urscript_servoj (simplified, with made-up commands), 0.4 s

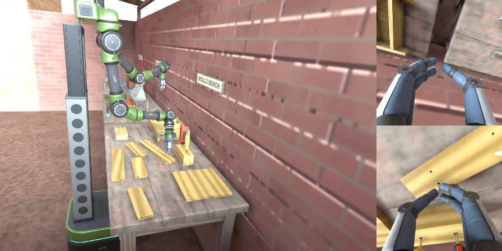R joints -7 0 83 -38 -95 -74, 445 -241 55, 0 0 -100, 14 99 0, 1, tips 0 -10 146, 12 9 147, -12 8 146. L joints 31 39 73 -37 -95 -119, 586 594 333, 0 -1 -100, -18 98 -1, 9, tips 0 13 145, 12 -12 147, -12 -12 146. Torso joints 749. Base. Camera 13 -1671 745, 35 88 -31, 94 -34 8
right: servoj([-0.1294, 0.0058, 1.4515, -0.6662, -1.6536, -1.2914])
right: rq_move(252)
right: set_thumb([0.000, -0.010, 0.146])
right: set_index([0.012, 0.009, 0.147])
right: set_middle([-0.012, 0.008, 0.146])
left: servoj([0.5331, 0.6848, 1.2737, -0.6450, -1.6566, -2.0763])
left: rq_move(238)
left: set_thumb([0.000, 0.013, 0.145])
left: set_index([0.012, -0.012, 0.147])
left: set_middle([-0.012, -0.012, 0.146])
set_torso([0.749])
set_base([0.000, 0.000, 0.0000])

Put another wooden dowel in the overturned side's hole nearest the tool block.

right: servoj([-0.1283, 0.0133, 1.4167, -0.6651, -1.6311, -1.2749])
right: rq_move(255)
right: set_thumb([0.000, -0.009, 0.145])
right: set_index([0.012, 0.007, 0.146])
right: set_middle([-0.012, 0.007, 0.147])
left: rq_move(237)
left: set_thumb([0.000, 0.014, 0.146])
